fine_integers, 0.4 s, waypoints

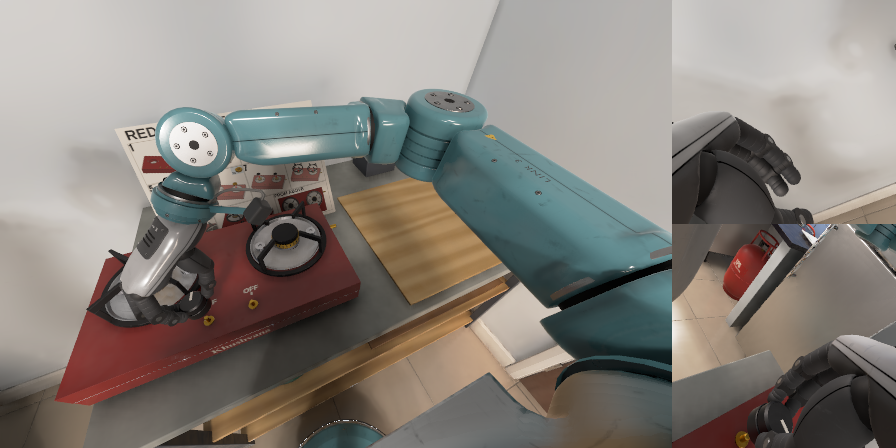R 394 102 967, -1 0 -100, -42 91 1, 23, tips 15 29 124, 24 67 125, 6 67 125. L 544 522 1007, 0 0 -100, -95 -31 0, 22, tips 15 -28 124, 23 -65 125, 7 -65 125. Base. Head -23 46. Camera 180 -31 1275, 64 -27 -72, -39 -92 0
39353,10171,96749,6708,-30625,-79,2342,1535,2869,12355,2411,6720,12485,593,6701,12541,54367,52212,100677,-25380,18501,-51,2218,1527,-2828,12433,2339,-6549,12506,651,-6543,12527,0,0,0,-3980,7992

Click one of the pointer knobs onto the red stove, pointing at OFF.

39376,10704,96548,6857,-30665,0,841,1968,6549,10655,2132,4753,11794,518,4594,11538,54378,52196,100677,-25381,18508,-64,2245,1507,-2808,12435,2337,-6556,12504,666,-6494,12535,1,-11,1,-3957,7996
